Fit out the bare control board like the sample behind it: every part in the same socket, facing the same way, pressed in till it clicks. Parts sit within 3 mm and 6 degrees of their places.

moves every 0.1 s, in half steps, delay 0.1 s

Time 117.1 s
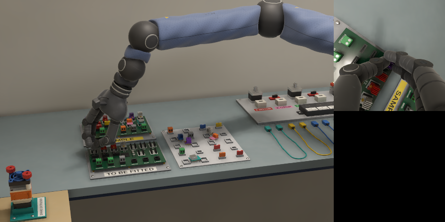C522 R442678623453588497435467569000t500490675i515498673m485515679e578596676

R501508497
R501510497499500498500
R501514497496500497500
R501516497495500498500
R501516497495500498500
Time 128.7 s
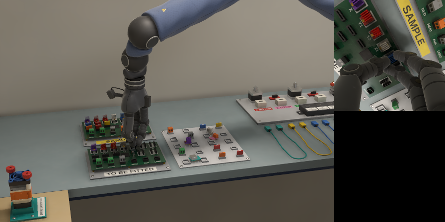C522 R472679631495600505533497594000t500490675i515517678m485498673e575553657

R504494498t500499500i500501500m500501500
R503492496t500498500i500502500m500502500
R503484496t500497500i500503500m500503500
R504472498502502499500t500497499i500503500m500504500
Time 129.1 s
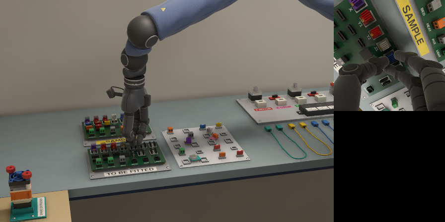C522 R473678631496600505533497594000t500488675i515520679m485500673e575552656

R511460499502510499500i500502499
R519458502500522500500t500497500i500500499m500510502
R538466508500540500500t500497501i500497500m500512503
R553478512499558498500t500497502m500511504
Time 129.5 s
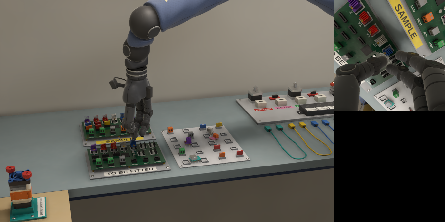C522 R477670632497600506548496588008t500484675i515520678m485509675e579549659

R565488515499572498500t500497501m500508503
R572494516497580499500e539516552
R577498516497584499500m500503501
R577498516497586499500e546516553
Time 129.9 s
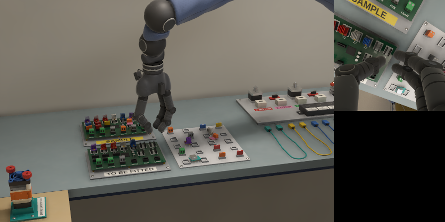C522 R492669636500600505587498549014t500481676i515518678m485517678e589551671

R575498517496586497500e547496541
R573498517496584497500e549496541
R567502514499574498500
R557508512499562498500
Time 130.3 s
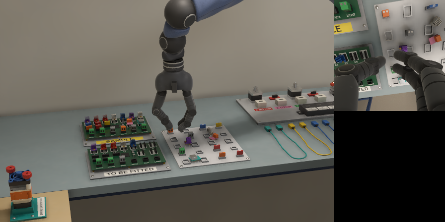C522 R507670640502600502600498492014t500481676i515518678m485517678e600551680

R540516509499546498500
R527520505500530500500
R513516500500514500500
R504508498
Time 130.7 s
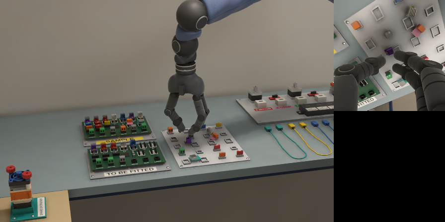C522 R513674641502600501595498468014t500481676i515518678m485517678e605555686

hold
R501500497
hold
hold
R501506497
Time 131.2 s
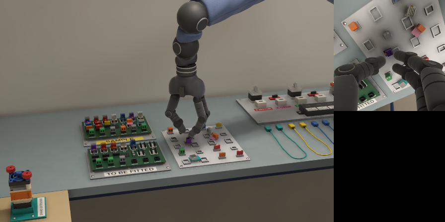C522 R513674642503600501595498468014t500481676i515518678m485517678e605556686

R501516497502498499500
R501522497
R501522497
R501520497
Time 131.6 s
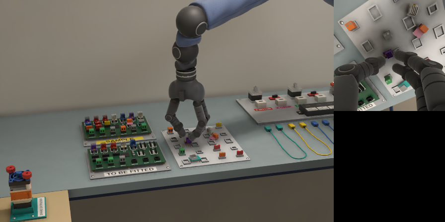C522 R513679641503600501595497468014t500481676i515518678m485517678e603558686

R501514497500500500500
R501508497
R501506497
hold
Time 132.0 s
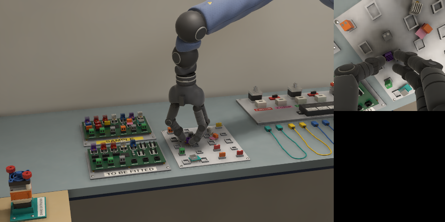C522 R513682642503600501595497468014t500481676i515518678m485517678e603560686

hold
Rt500503500i500496500m500496500
Rt500504500i500495500
Ri500495500m500495500
Rt500504500i500495500m500495500
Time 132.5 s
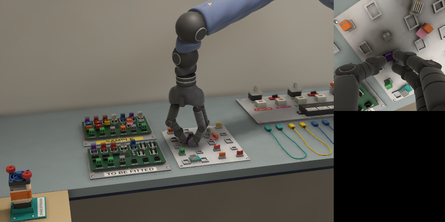C522 R513682641503600501595497468009t500483676i515515678m485514678e603560687

Rt500499500i500499500m500495500
Rm500495500
Rt500502499i500497499m500500499
Rt500506498i500494498m500499499
